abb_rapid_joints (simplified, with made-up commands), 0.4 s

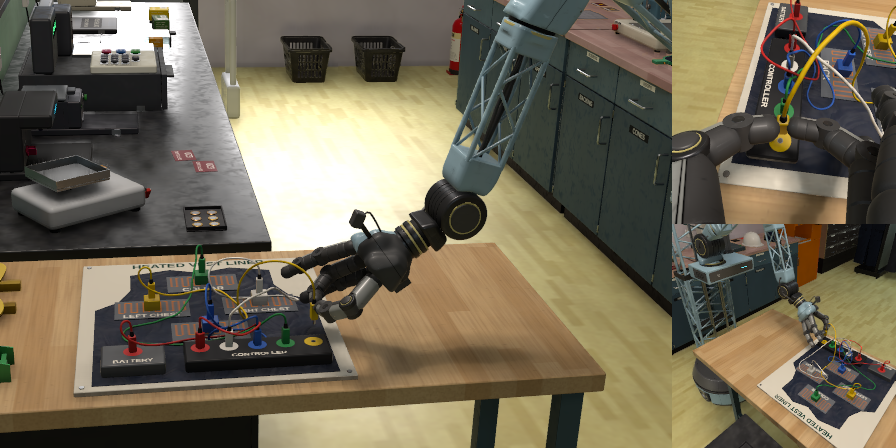R joints -5 48 -3 114 -1 -38 91, 871 44 954, 83 4 -56, 7 -100 2, 6, tips 0 -16 157, 30 95 177, 0 13 161, -30 94 177. Torso joints 591. Base. Camera 1180 1562 1701, -20 -91 -36, -98 20 4
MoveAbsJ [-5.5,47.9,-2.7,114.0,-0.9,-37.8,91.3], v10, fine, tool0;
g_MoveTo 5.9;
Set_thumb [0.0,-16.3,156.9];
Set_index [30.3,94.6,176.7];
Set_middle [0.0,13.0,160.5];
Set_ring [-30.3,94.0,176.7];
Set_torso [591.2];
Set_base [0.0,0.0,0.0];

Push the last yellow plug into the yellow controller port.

MoveAbsJ [-5.2,50.6,-2.3,113.3,-0.7,-40.0,91.1], v80, fine, tool0;
g_MoveTo 0.0;
Set_thumb [0.0,-10.8,153.6];
Set_index [30.3,94.5,176.7];
Set_middle [0.0,3.7,155.9];
Set_ring [-30.3,93.5,176.9];
